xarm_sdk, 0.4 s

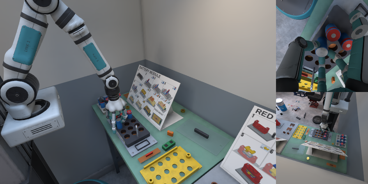R 423 -33 89, 0 0 -100, 95 -31 0, 26, tips 0 -21 146, 89 -29 145, 12 17 146, -12 17 146, -89 -29 145. Base. Camera 234 -721 656, 38 78 -49, 87 -48 -10
arm.set_servo_cartesian([423.0, -32.6, 88.9, -180.0, 0.0, 71.7])
arm.set_gripper_position(139)
arm.move_thumb(0.0, -21.4, 145.7)
arm.move_index(89.3, -28.8, 144.7)
arm.move_middle(12.2, 16.5, 146.2)
arm.move_ring(-12.4, 16.6, 146.0)
arm.move_little(-89.1, -29.3, 145.3)
base.move(0.0, 0.0, 0.0)

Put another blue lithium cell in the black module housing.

arm.set_servo_cartesian([423.3, -32.6, 78.3, -180.0, 0.1, 71.6])
arm.set_gripper_position(60)
arm.move_thumb(0.0, -5.2, 136.7)
arm.move_index(89.9, -29.0, 144.5)
arm.move_middle(3.7, 3.1, 138.2)
arm.move_ring(-4.1, 5.2, 138.7)
arm.move_little(-89.6, -29.1, 145.0)
